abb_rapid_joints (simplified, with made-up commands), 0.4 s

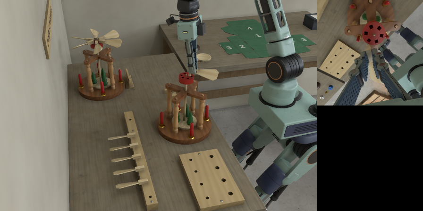R joints 75 29 95 96 -22 91 -120, 409 -17 303, -10 8 -99, -62 -78 0, 11. Torso joints 297. Base. Camera 823 1000 900, -22 -79 -58, -96 27 -1
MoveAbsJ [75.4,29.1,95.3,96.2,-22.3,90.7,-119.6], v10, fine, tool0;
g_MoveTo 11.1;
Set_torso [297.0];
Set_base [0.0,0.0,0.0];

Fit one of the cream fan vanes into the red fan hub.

MoveAbsJ [78.6,31.3,97.6,98.5,-24.2,91.7,-124.9], v60, fine, tool0;
g_MoveTo 0.0;
Set_base [0.1,-0.1,0.0];
